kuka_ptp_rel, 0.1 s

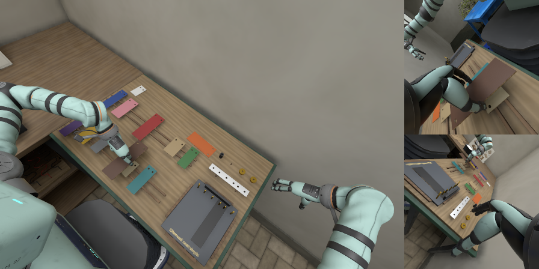R joints 75 69 -47 55 160 -121 -40, 554 -382 1025, 0 0 -100, 0 100 0, 81, tips 13 -10 103, 18 89 104, 3 90 105. L joints 48 75 -40 137 116 -71 -4, 327 147 936, 0 0 -100, 1 100 0, 33, tips 13 -8 104, 12 -71 105, 5 -37 54. Torso joints 224. Base. Camera 240 -190 1599, 47 24 -85, 61 -79 11

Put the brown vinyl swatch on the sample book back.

R: PTP_REL {A1 -0.03, A2 0.05, A3 0.02, A4 0.11, A5 0.00, A6 0.04, A7 0.02}
L: PTP_REL {A1 3.66, A2 -4.53, A3 -2.85, A4 -0.77, A5 -2.87, A6 -1.26, A7 5.11}
L: GRIP(18.6)
